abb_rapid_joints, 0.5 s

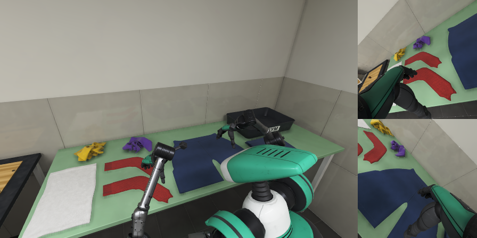R joints 127 51 -50 119 -93 115 -117, 467 -166 223, 0 0 -100, 100 0 0, 96, tips 15 -12 123, 21 106 124, 4 106 125, -13 107 122, -28 104 102. L joints 106 61 -31 117 79 -115 43, 497 273 207, 0 0 -100, -100 0 0, 96, tips 15 12 123, 21 -106 124, 4 -106 125, -13 -107 122, -28 -104 102. Torso joints 62. Base. Camera -30 529 774, 73 -52 -45, -58 -81 1
T_ROB_R: MoveAbsJ [126.9,50.7,-50.3,119.4,-93.5,115.2,-117.3], vmax, fine, tool0;
T_ROB_R: g_MoveTo 96.0;
T_ROB_R: Set_thumb [14.9,-12.0,123.1];
T_ROB_R: Set_index [21.1,105.6,124.3];
T_ROB_R: Set_middle [3.9,106.3,125.3];
T_ROB_R: Set_ring [-12.6,106.7,121.6];
T_ROB_R: Set_little [-28.2,104.3,102.2];
T_ROB_L: MoveAbsJ [106.2,60.7,-30.6,116.5,79.1,-115.1,42.6], vmax, fine, tool0;
T_ROB_L: g_MoveTo 96.0;
T_ROB_L: Set_thumb [15.1,12.0,123.1];
T_ROB_L: Set_index [21.1,-105.7,124.2];
T_ROB_L: Set_middle [4.0,-106.2,125.3];
T_ROB_L: Set_ring [-12.5,-106.9,121.5];
T_ROB_L: Set_little [-28.1,-104.4,102.2];
Set_torso [61.7];
Set_base [0.0,0.0,0.0];

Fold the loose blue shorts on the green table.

T_ROB_R: MoveAbsJ [127.0,50.4,-50.4,119.3,-93.5,115.3,-117.2], vmax, fine, tool0;
T_ROB_L: MoveAbsJ [106.1,60.9,-30.5,116.5,79.2,-114.9,42.4], vmax, fine, tool0;
Set_base [35.1,-130.4,8.2];
